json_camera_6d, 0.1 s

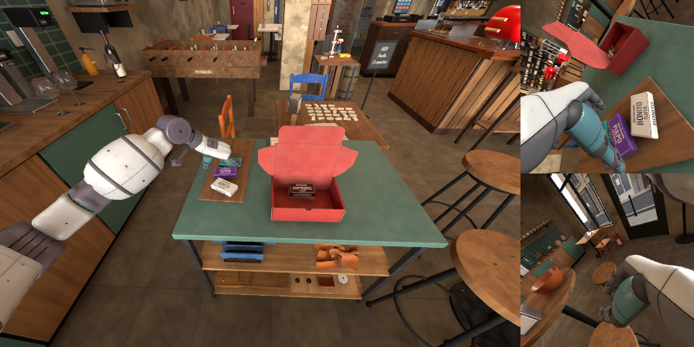R 652 103 202, 76 8 64, 39 74 -55, 30, tips 21 33 153, 30 83 155, 6 83 154. L -156 -37 804, -3 40 92, -100 6 -7, 79, tips 22 10 153, 22 -124 155, 9 -54 93. Head 15 42. Camera 1404, 0 -74 -68
{"right": {"position": [0.652, 0.103, 0.202], "rotation": [0.521, -0.671, -0.528, 0.388, 0.737, -0.553], "gripper": 0.030, "thumb": [0.021, 0.033, 0.153], "index": [0.030, 0.083, 0.155], "middle": [0.006, 0.083, 0.154]}, "left": {"position": [-0.156, -0.037, 0.804], "rotation": [0.085, 0.915, -0.394, -0.996, 0.065, -0.065], "gripper": 0.079, "thumb": [0.022, 0.010, 0.153], "index": [0.022, -0.124, 0.155], "middle": [0.009, -0.054, 0.093]}, "head": [0.253, 0.742]}

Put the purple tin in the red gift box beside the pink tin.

{"right": {"position": [0.652, 0.103, 0.203], "rotation": [0.522, -0.671, -0.527, 0.388, 0.737, -0.554], "gripper": 0.030, "thumb": [0.022, 0.033, 0.153], "index": [0.030, 0.083, 0.155], "middle": [0.006, 0.083, 0.154]}, "left": {"position": [-0.156, -0.031, 0.814], "rotation": [0.078, 0.919, -0.387, -0.997, 0.060, -0.058], "gripper": 0.079, "thumb": [0.022, 0.010, 0.153], "index": [0.021, -0.125, 0.155], "middle": [0.009, -0.054, 0.092]}, "head": [0.253, 0.742]}
